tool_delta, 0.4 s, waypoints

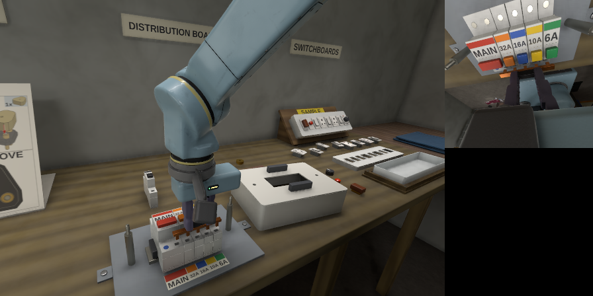R -37 242 295, 0 100 0, 88 0 48, 23. Camera 333, 2 35 94, 100 -6 0

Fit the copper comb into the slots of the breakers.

R501500513500500500478
